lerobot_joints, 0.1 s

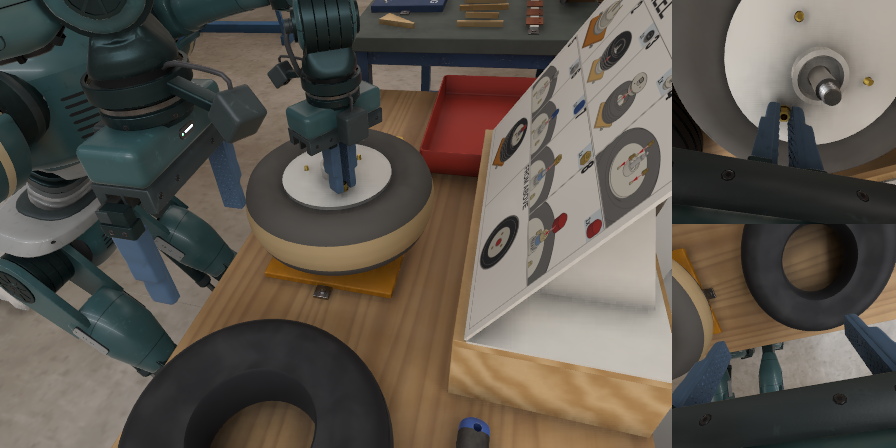R joints 139 48 -124 91 -60 96 -146, 457 -297 266, 1 -1 -100, 0 -100 1, 110. L joints 104 0 -93 64 -76 93 -151, 501 -53 158, 0 0 -100, 57 82 0, 10. Torso joints 259. Base. Camera 685 -541 529, -29 70 -65, 95 30 -10
{"right_j1.pos": 139.3, "right_j2.pos": 48.4, "right_j3.pos": -123.7, "right_j4.pos": 90.8, "right_j5.pos": -60.0, "right_j6.pos": 95.9, "right_j7.pos": -145.7, "right_grip.pos": 100, "left_j1.pos": 103.6, "left_j2.pos": -0.3, "left_j3.pos": -93.4, "left_j4.pos": 63.6, "left_j5.pos": -76.3, "left_j6.pos": 93.0, "left_j7.pos": -151.2, "left_grip.pos": 9, "t1.pos": 259.4, "forward.pos": 0.0, "left.pos": 0.0, "turn_left.pos": 0.0}

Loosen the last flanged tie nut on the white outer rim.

{"right_j1.pos": 139.3, "right_j2.pos": 48.4, "right_j3.pos": -123.7, "right_j4.pos": 90.8, "right_j5.pos": -60.0, "right_j6.pos": 95.8, "right_j7.pos": -145.7, "right_grip.pos": 100, "left_j1.pos": 104.5, "left_j2.pos": -0.3, "left_j3.pos": -95.0, "left_j4.pos": 63.7, "left_j5.pos": -74.7, "left_j6.pos": 92.0, "left_j7.pos": -129.7, "left_grip.pos": 0, "t1.pos": 259.7, "forward.pos": -0.2, "left.pos": 0.1, "turn_left.pos": 0.0}
